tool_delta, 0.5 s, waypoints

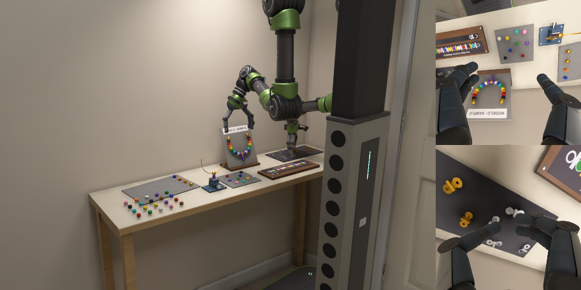R 397 641 2045, 4 100 -5, -40 -3 -91, 20, tips 0 -19 129, 12 18 131, -12 18 131. L 89 444 1743, 7 100 0, -94 7 -34, 100, tips 0 59 146, 12 -58 147, -12 -58 147. Base. Camera 1487, 0 29 96, 100 1 0

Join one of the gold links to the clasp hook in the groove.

R501412511500499543499t500500500i500500500m500500500 L500500500500500500501t500500500i500500500m500500500 B500500500
